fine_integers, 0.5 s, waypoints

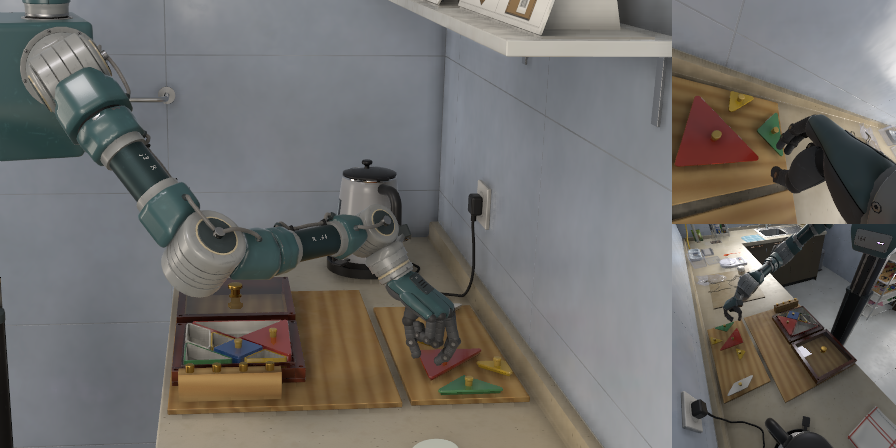R 590 -336 70, -1 0 -100, 69 -73 0, 26, tips 15 26 124, 24 67 125, 6 67 125, -10 40 66, -22 39 59. Base. Camera -150 -1790 744, 35 90 -27, 93 -36 2
58997,-33566,6976,-29176,-11632,126,2563,1498,2627,12438,2368,6675,12530,592,6706,12532,-982,4005,6611,-2157,3912,5915,0,0,0

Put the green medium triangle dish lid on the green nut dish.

64340,-36889,5474,-29101,-11983,88,2543,1489,2609,12421,2370,6669,12532,590,6699,12529,-986,4018,6546,-2136,3906,5917,8,-1,0
